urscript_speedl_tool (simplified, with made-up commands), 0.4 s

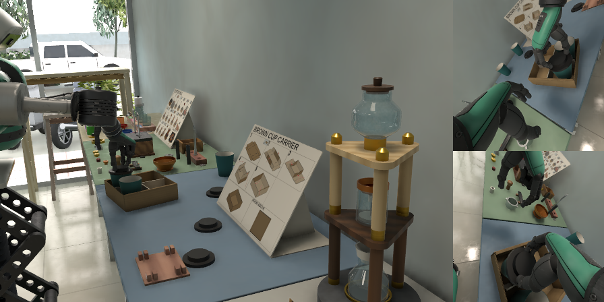R -400 437 1531, -3 100 -7, 30 8 95, 50, tips 15 11 124, 24 76 125, 6 76 125, -10 43 56, -22 42 51. L -484 406 1693, -1 100 -1, -98 0 22, 62, tips 15 -8 125, 24 -85 125, 7 -85 125, -10 -40 66, -22 -39 59. Base. Camera 557, -1 25 97, 100 4 0

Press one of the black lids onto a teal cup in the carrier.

right: speedl(in_tool([0.000, -0.005, 0.014, -0.15, 0.01, 0.00]), a=5)
right: rq_move(162)
right: set_thumb([0.000, 0.000, 0.000])
right: set_index([0.000, 0.000, 0.000])
right: set_middle([0.000, 0.000, 0.000])
right: set_ring([0.000, 0.000, 0.000])
right: set_little([0.000, 0.000, 0.000])
left: speedl(in_tool([0.000, 0.000, 0.000, 0.00, 0.00, 0.00]), a=5)
left: rq_move(90)
left: set_thumb([0.000, 0.000, 0.000])
left: set_index([0.000, 0.000, 0.000])
left: set_middle([0.000, 0.000, 0.000])
left: set_ring([0.000, 0.000, 0.000])
left: set_little([0.000, 0.000, 0.000])
set_base([0.000, 0.000, 0.000])
